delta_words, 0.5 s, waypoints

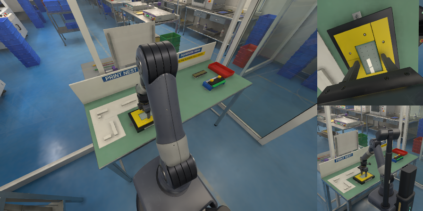R -87 645 481, 0 100 0, 51 0 -86, 66. Base. Camera 692, 0 76 65, 100 0 0

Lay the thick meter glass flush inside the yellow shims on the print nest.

R right 2 up 57 near 4 tipaway 5 tipleft 2 open 19 B500500500
